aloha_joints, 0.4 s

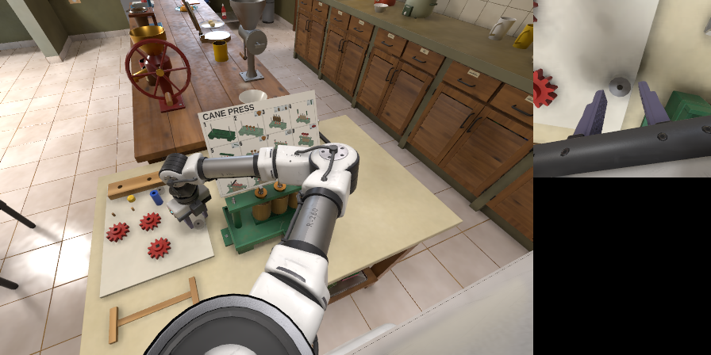R joints 53 87 -103 115 -98 79 37, 675 30 52, 0 0 -100, 43 -90 0, 44. Torso joints 671. Base. Head -22 49. Camera 243 -29 680, 61 -25 -75, -37 -93 0
[0.932, 1.526, -1.799, 2.007, -1.711, 1.382, 0.648, 0.40, 0.671, 0.000, 0.000, 0.000, -0.383, 0.849]

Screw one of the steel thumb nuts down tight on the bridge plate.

[0.920, 1.497, -1.841, 1.992, -1.753, 1.355, 0.657, 0.40, 0.671, 0.000, 0.000, 0.000, -0.382, 0.849]
